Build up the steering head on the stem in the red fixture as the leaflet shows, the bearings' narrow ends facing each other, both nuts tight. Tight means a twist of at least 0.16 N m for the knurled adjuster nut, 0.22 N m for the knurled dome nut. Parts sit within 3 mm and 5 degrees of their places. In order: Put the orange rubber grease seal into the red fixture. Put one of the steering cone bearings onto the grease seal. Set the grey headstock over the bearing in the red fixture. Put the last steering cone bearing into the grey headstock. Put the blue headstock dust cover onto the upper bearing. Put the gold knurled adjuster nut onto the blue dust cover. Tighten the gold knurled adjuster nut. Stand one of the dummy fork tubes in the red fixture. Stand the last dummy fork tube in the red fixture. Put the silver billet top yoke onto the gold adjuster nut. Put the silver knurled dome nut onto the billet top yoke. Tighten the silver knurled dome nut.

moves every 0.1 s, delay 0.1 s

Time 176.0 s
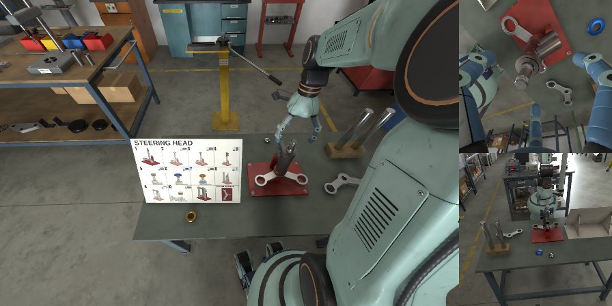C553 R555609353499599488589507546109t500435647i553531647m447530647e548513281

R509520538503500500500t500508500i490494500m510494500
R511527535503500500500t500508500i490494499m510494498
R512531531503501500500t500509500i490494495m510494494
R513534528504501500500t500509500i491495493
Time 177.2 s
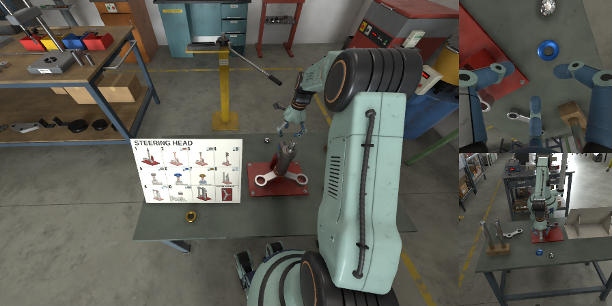C554 R570649389499600497589502545058t500461643i531518639m469518639e557542317

R511534509502500499500t500499497i503502500m497501500
R508528507502500499500t500495499
R505522505
R503517502
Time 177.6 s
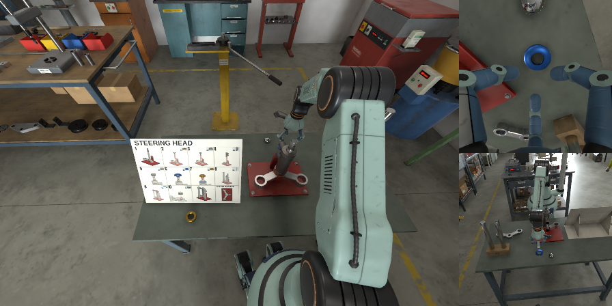C554 R575665393500600500589500545055t500464639i530518638m470517639e560553325

R501510501
R500504500
hold
hold
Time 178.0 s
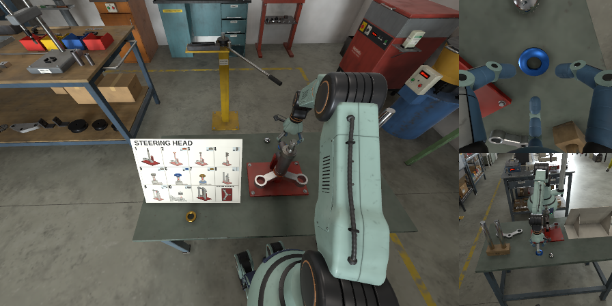C554 R576669394500600500589500545059t500463639i533519639m468518639e560555325

hold
R499512500
R498523500
R498525501
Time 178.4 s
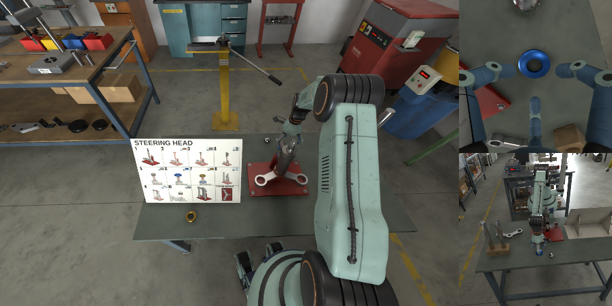C553 R575674394500600500589500545059t500463639i533519639m468518639e560558327

R499521501
R500518500
R500515499
hold
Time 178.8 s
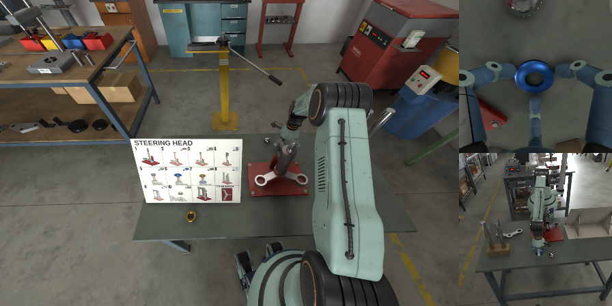C554 R575682394500600500589500545059t500463639i533519639m468518639e561562329

R500503500
Rm500501501
Ri500500501
hold
hold
